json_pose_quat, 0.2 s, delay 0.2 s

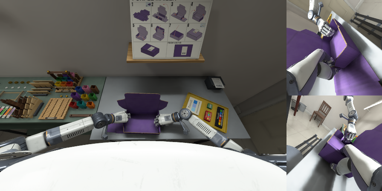R 319 -118 819, -2 27 -96, -5 96 27, 3, tips 15 41 122, 17 59 124, 3 58 124, -13 58 122, -28 60 109. L 362 133 835, 36 -8 -93, -9 99 -12, 0, tips 15 -37 123, 21 -48 125, 4 -53 125, -12 -58 121, -29 -45 109. Base. Head 0 57. Camera 119 0 1548, 54 0 -84, 0 -100 0
{"right": {"position": [0.319, -0.118, 0.819], "rotation": [0.005, 0.027, -0.990, -0.137], "gripper": 0.003, "thumb": [0.015, 0.041, 0.122], "index": [0.017, 0.059, 0.124], "middle": [0.003, 0.058, 0.124], "ring": [-0.013, 0.058, 0.122], "little": [-0.028, 0.060, 0.109]}, "left": {"position": [0.362, 0.133, 0.835], "rotation": [0.183, -0.053, 0.980, -0.050], "gripper": 0.000, "thumb": [0.015, -0.037, 0.123], "index": [0.021, -0.048, 0.125], "middle": [0.004, -0.053, 0.125], "ring": [-0.012, -0.058, 0.121], "little": [-0.029, -0.045, 0.109]}, "base": [0.000, 0.000, 0.000], "head": [-0.001, 1.000]}

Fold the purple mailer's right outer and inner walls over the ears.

{"right": {"position": [0.319, -0.115, 0.820], "rotation": [-0.001, 0.024, -0.997, -0.067], "gripper": 0.010, "thumb": [0.015, 0.036, 0.122], "index": [0.017, 0.063, 0.124], "middle": [0.003, 0.063, 0.124], "ring": [-0.013, 0.063, 0.122], "little": [-0.028, 0.064, 0.109]}, "left": {"position": [0.360, 0.132, 0.831], "rotation": [0.175, -0.049, 0.982, -0.045], "thumb": [0.021, -0.062, 0.112], "index": [0.018, -0.026, 0.113], "middle": [0.005, -0.046, 0.122], "ring": [-0.013, -0.055, 0.120], "little": [-0.021, -0.053, 0.110]}}
